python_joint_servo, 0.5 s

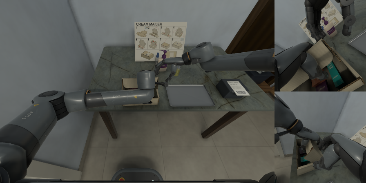R joints 97 67 -125 86 7 44 105, 587 -136 916, -25 37 -89, 59 79 17, 55, tips 17 11 123, 27 82 125, 6 82 125, -16 83 121. L joints 58 29 -73 103 17 -83 86, 587 -50 848, 17 0 -99, -99 0 -17, 71, tips 17 -5 123, 28 -93 124, 6 -92 124, -16 -89 121. Torso joints 581. Base. Head 0 50. Camera 126 1 1331, 64 0 -76, 0 -100 0
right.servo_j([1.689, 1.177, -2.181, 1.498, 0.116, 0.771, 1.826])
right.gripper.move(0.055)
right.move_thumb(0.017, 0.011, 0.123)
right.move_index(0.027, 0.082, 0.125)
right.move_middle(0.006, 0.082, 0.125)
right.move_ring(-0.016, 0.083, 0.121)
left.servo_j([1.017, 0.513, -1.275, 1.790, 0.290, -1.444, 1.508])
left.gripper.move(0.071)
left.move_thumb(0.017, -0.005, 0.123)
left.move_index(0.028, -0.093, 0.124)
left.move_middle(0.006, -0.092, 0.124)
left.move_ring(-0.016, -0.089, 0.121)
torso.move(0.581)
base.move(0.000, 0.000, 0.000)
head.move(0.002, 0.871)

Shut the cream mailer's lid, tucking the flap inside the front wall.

right.servo_j([1.675, 1.201, -2.177, 1.550, 0.107, 0.739, 1.812])
right.gripper.move(0.054)
right.move_thumb(0.017, 0.010, 0.123)
left.servo_j([1.015, 0.507, -1.276, 1.780, 0.311, -1.439, 1.500])
left.gripper.move(0.056)
left.move_thumb(0.018, -0.006, 0.124)
left.move_index(0.027, -0.087, 0.124)
left.move_middle(0.006, -0.089, 0.125)
left.move_ring(-0.016, -0.088, 0.121)
head.move(0.002, 0.869)
